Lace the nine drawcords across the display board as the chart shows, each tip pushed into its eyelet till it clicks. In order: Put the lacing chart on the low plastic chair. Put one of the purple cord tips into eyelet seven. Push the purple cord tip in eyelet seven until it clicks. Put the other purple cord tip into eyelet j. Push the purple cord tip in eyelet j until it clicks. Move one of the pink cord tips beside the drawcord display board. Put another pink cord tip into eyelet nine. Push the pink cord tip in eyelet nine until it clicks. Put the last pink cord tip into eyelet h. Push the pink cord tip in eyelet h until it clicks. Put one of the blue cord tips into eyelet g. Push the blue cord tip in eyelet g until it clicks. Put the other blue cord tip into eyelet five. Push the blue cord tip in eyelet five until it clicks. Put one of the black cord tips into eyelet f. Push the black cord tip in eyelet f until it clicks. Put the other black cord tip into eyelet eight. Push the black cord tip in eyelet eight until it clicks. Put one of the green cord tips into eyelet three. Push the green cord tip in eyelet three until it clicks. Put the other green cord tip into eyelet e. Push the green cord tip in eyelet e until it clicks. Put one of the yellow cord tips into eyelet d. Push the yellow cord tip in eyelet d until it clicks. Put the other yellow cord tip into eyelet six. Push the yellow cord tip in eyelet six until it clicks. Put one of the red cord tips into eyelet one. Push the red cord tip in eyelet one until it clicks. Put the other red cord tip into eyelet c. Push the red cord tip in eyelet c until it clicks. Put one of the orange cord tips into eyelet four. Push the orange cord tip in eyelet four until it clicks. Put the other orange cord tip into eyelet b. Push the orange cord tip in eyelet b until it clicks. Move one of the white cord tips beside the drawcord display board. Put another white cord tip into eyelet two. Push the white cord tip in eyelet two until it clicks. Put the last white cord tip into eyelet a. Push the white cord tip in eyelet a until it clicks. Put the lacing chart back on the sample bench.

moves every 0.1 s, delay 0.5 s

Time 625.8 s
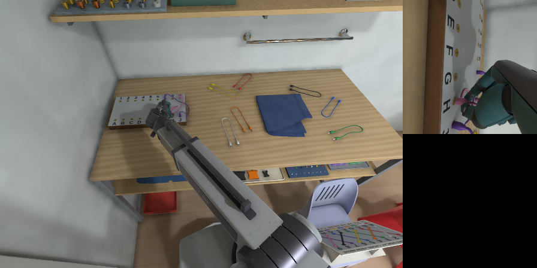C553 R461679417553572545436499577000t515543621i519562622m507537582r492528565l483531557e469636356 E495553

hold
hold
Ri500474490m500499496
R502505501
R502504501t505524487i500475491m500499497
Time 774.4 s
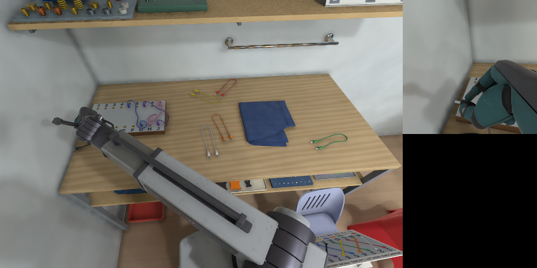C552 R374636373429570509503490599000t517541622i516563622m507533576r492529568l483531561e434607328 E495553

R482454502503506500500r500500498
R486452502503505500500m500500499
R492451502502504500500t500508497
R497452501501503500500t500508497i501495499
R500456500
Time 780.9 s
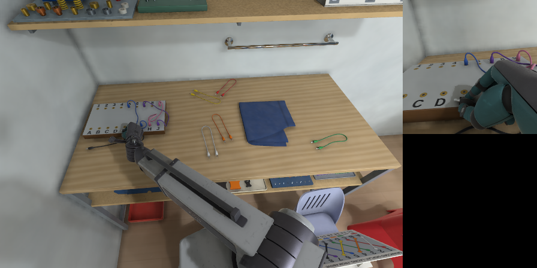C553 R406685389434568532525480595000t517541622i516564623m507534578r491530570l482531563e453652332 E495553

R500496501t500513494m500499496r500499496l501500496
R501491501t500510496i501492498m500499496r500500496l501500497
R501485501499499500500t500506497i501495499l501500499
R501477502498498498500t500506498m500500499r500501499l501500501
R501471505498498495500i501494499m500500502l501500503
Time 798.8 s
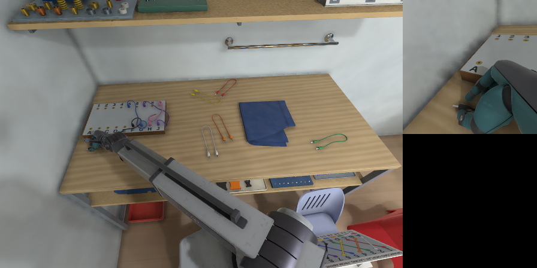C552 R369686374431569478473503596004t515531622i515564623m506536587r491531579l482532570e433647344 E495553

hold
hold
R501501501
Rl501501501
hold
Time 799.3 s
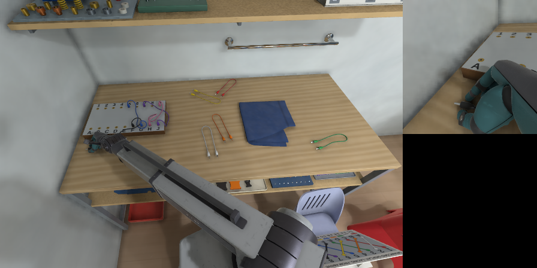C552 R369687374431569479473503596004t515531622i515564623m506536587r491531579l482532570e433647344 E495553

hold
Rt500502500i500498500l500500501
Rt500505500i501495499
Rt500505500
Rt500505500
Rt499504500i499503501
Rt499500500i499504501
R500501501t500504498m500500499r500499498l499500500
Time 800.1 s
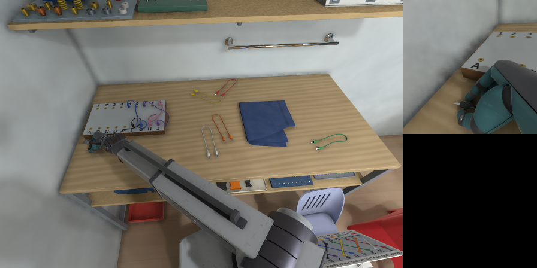C553 R368691370431570478473503596003t515532622i516563622m506536587r491532579l483533570e432652341 E495553

Rt501510497i501495499m500498496r501499496l500499497
R501501500t500510497l501499496
Ri501494499m500498496r500499496
Rm500498496r500499496l501499496
Rm500498496r500499496l501499496
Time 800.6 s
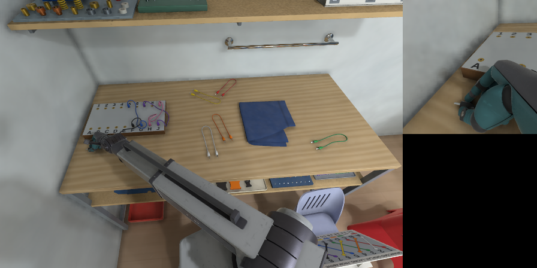C553 R368691370431570478473503596000t516536622i516563622m506536587r491532579l483532570e432652341 E495553

R500501501t500507498i501493499m500498496r500499496
Rm500498496r500499496l501500497
Rt500508498m501499496r500499496
Rm501499496r500499496l500500498
Rm501499496r500499496l500500498
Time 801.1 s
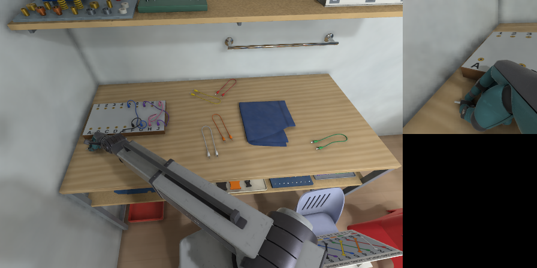C552 R369687374431569479473503596000t516540621i516562622m506535583r492530574l483531565e433647344 E495553

hold
Ri501493498m500499496r500500497
hold
Rt500508497m500499496
hold
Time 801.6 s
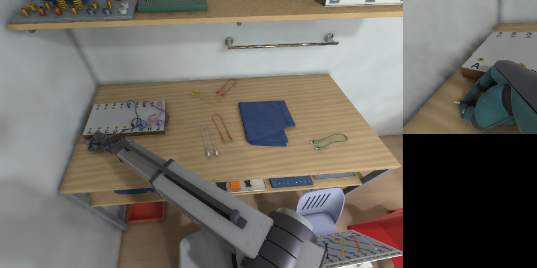C553 R368692370431569478473503596000t516540622i516562622m507534580r492529569l484530560e432652341 E495553

Rm500500496r500501498
hold
hold
R501500501
R501499501
hold
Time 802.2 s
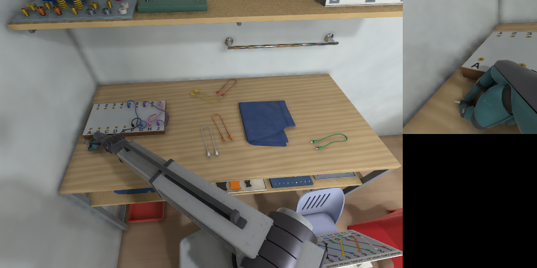C553 R368692370431569478473503596000t516541622i516562622m507533573r492529567l483531559e432652341 E495553

R500497501
R501495501
R501491501
R501487503501502500500
R500485505502505500500
R500486508503509501500
R500488510505513501500
R500489512506515501500
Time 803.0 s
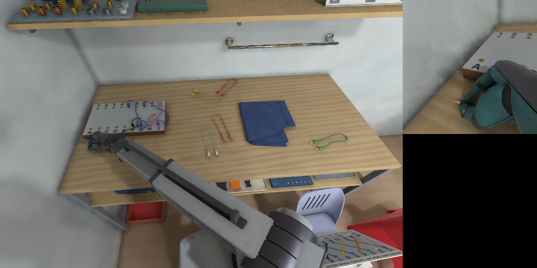C552 R369686374431569478473503596000t516541622i516562622m507533572r492529567l483531559e433646344 E495553

R499491513507516500500
R498493513507516500500
R499494513507516500500
R499496513506515500500
R499498511505513500500
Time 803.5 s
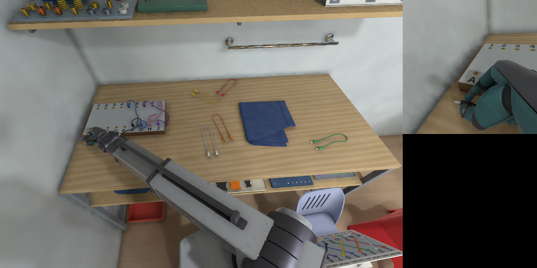C552 R368678379428570497492496600000t516541622i516562622m507533572r492529567l483531559e430641340 E495553

R499500509505510499500
R500503506503507499500
R500505504501504500500
hold
R501501501
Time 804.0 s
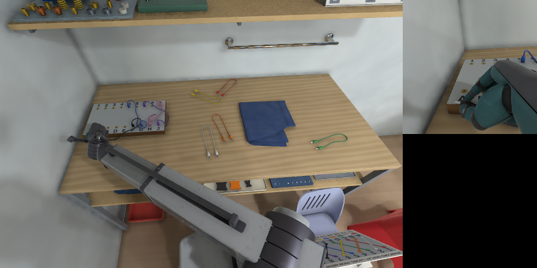C552 R368675387432569524519484597000t516541622i516562622m507533572r492529567l483531559e421642335 E495553

hold
hold
R501503502
R502507503500501500500t500506498i500494499m500500501l500500501
R502508503i500495499m500500502r499500499l500500502
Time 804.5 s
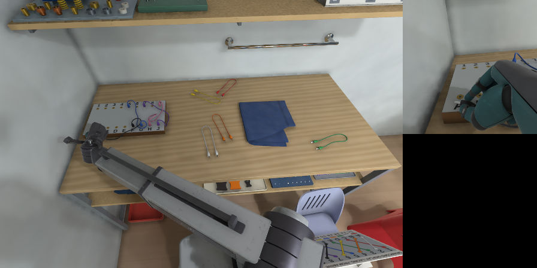C552 R367677389434568531525481595000t516541622i516562622m507533572r492529567l483531559e418644334 E495553

R501507502t500505498m500500503r499500500l500501503
R501506502m500500504r499500501l501501504
R501505502t500504499r500500502
R501505502i501495499m500500503l501500503
Rt498503499r500500501
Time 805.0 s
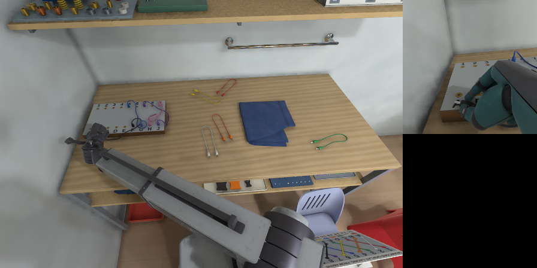C552 R368679389434568532526481595000t515541622i516563622m507533573r492529567l483530559e417647335 E495553

Rm500500503l500500502
Rl500500502
Rt499506498i500493499m500501503
R500501501t499511496i501488498m500501500r500500498l501500500
R500500501t499512495i501486497m500500497r500500496l501500498
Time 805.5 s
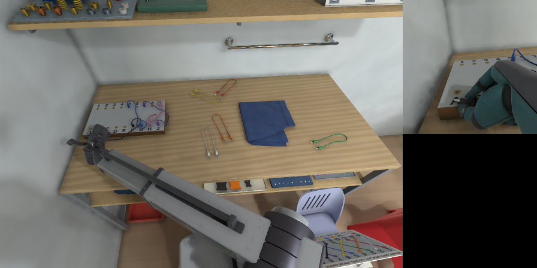C553 R368685386434568532526481595000t517540622i516564622m507533576r492529570l483531562e417653331 E495553

R500498501t500512495m500499496r500499496l501500497
R500495501m500499496r500499496l501500497
R501490501t501511496i502490498m500499496r500500496l501500497
R502485501500499499500t500508497i501494499
R504478504499499497500t500507498i500496499m500499500l501501501
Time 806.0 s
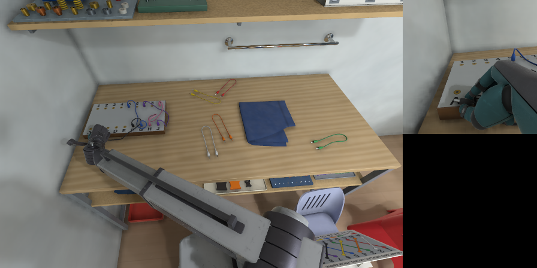C553 R367685386434568532526481595000t516541622i516563622m507534576r492529570l483531562e417653332 E495553

R508472507498499495500i500496499m500500502r499501500l501500503
R513468512497497492500t501508497m500500503r499501501
R518467516496496489500m500501503l500500503
R520469518496496486500
R520471518496496485500
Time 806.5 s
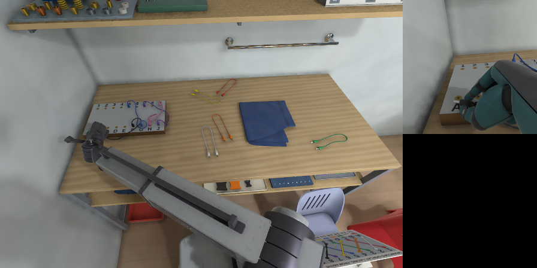C552 R369674390436570531525481595000t515539622i516562622m507533572r492529566l483531558e418642336 E495553

R521474519496496485500
R522477519496496485500
R524480519497495485500m500500502r500499500l501500502
R526482519497495485500
R529485519498496485500
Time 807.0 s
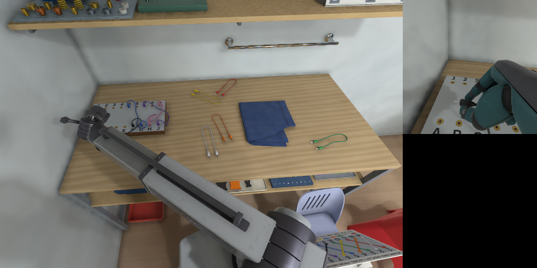C552 R378658398451584522515483597000t515540622i516563622m507533575r492530568l482531561e423620345 E495553

R531488519498495485500i501494499r500500499
R534491520498495484500t501509497i501493499m500499500r500500498l501501500
R537494520499495484500t501508497i501494499
R539496519500495485500t501509497i501493499m500500499r500500497
R542499519500495484500t502511496i501492498m500500498r500500497l501500499
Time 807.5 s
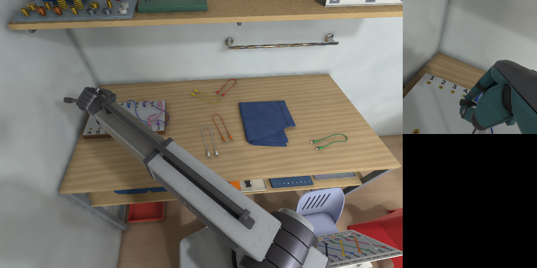C552 R392648407475596513502487599000t515540622i516563622m507533575r492529569l482530562e427605357 E495553

R543502519500495484500t502512495i501491498m500500497r500500496l501500498
R545505520500495484500t502513495i502489498m500500497r500500496l501500498
R544507519501495484500t502513495i502487497m500499497r500500496l501500498
R540508518502494484500
R535508518502494484500m500500498
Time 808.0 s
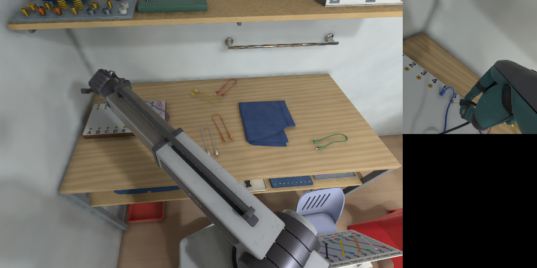C552 R414645417504599510488490599000t515540622i516563622m507533574r492529568l483531560e437599368 E495553

R529509518502494484500t501514495
R519511518503494484500
R507513516503494484500
R491516515504494484500
R479520514504494485500t502513495i502489498
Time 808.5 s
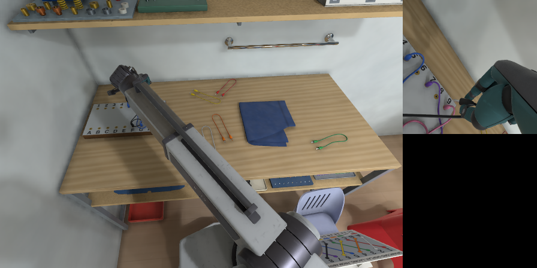C552 R437649428532594514475494597000t515540622i516562622m507532571r492529564l483531557e448603375 E495553

R474527512504494487500t502514494i502488497
R477533509503495489500t501510496i501492498
R485532505502497494500t501512496i501491498
R494528503501499498500t501510496i501491498
R499520501t501508497i501492498
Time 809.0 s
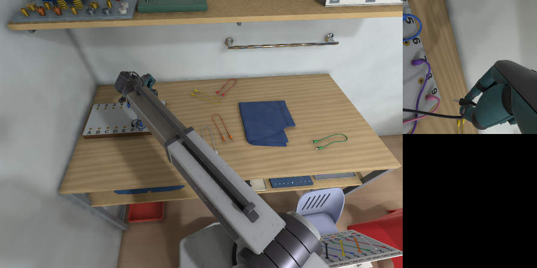C552 R438656437556579525462498593000t515540623i516561622m507533570r492529564l483531557e440614381 E495553

R500512500t501506498i501494499m500500502r499500500l501500502
R501506500m500500504r499500501l501500503
Rt501507497m500500505r499500502l501500504
Rr500501502
hold
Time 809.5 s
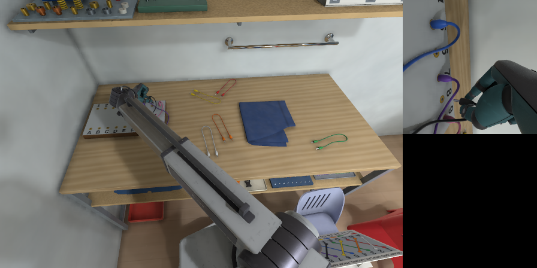C552 R431671440563572530458499591000t515540622i516562622m507533570r492529564l483531557e431630382 E495553

hold
R501501500
R502502500
R502503500
R502505501
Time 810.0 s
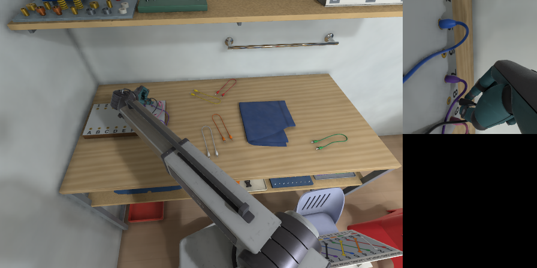C552 R431673439563572530458499591000t515539622i516562622m507533574r492530568l483531560e431631382 E495553

R501505501
R501503500
R501503500
R501503500
hold
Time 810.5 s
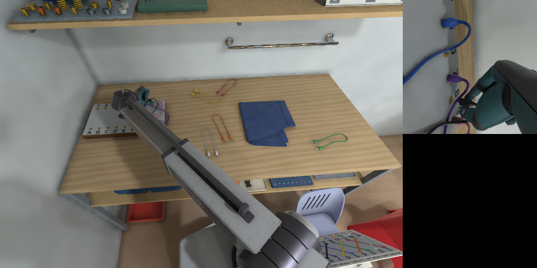C552 R432675439563572530458499591000t515539622i516562622m507533575r492530568l483531561e432633382 E495553

Rm500500502l500500502
Rr499500500
hold
Rt501509497i501493498
R501501501t501511496i501491498m500500499r500500497l501501499
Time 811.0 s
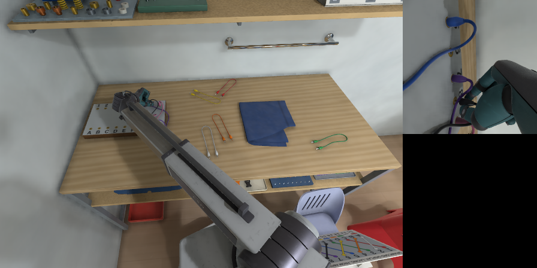C552 R432676439563572530458499591000t515540622i516562622m507533575r492530568l483531561e432634382 E495553

R502502500i501490498m500500497r500500496l501501497
R502502500t501511496m500500496l501500497
R502503500t502513495i502487497r500499496l501500498
Rt502515494i502486496m500499497l501500499
R501503501500500500500t503517493i503484496r500499497l501500499
R501503501t503519492i503482495
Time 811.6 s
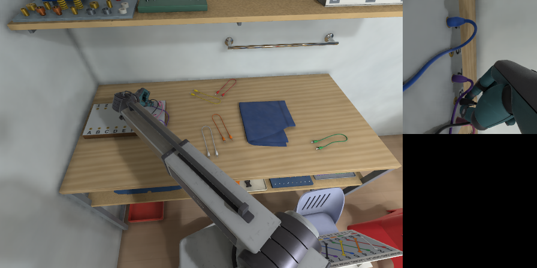C552 R432676439563572530458499591000t515541622i516563622m507533574r492530567l482531560e432634382 E495553

R501503500t503520491i503479494
Rt503522490i503479493
Ri504479493
hold
hold
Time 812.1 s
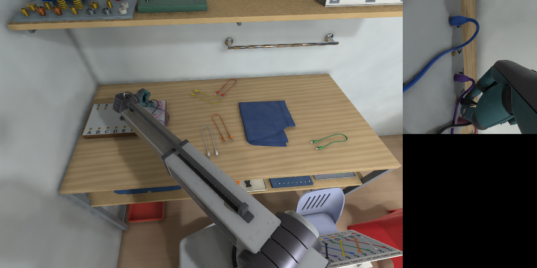C552 R432677439563572530458499591000t514541622i516562622m507533571r492529564l483531557e432635382 E495553

hold
R501501500t504523488i502474491
R501500500t505524487i502473490
R501499500t504516492i502479494m500500503r499500503l500500502
Rt502501497i501493498m500499507r499501509l500500506
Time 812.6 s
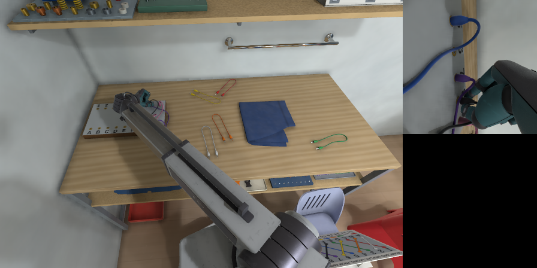C552 R432677439563572530458498591000t514543622i518563623m507533571r492529564l483531557e432635382 E495553

Rt501491500i500501500m500503514r499501508l500501511
Rt500490500i498503500l500501508
Rt500491500i499504500r500501503
Rt500495500m500502504r500501503l500501502
Rt500499500i500501500r500501503l500501502
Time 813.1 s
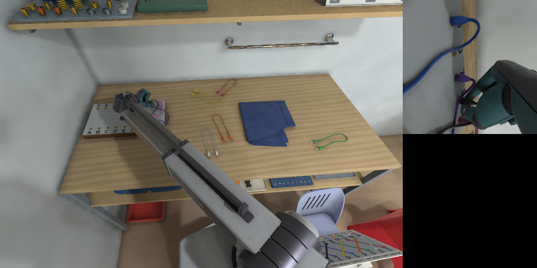C552 R432677439563572530458499591000t515540622i517561622m507532573r492529567l482530559e432635382 E495553

Rr500501503l500501502
R500497501i500499500r500501503l500501502
R499495502l500501503
R499494502499500500500r500500501
R499495501
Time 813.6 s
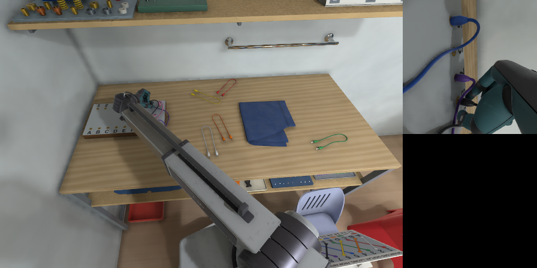C552 R432677439563572530458499591005t515530622i515565623m507536586r491531575l482532567e432635382 E495553

R500497501
hold
R501499501t500501500i500498500
Rt500504500i501495499
hold
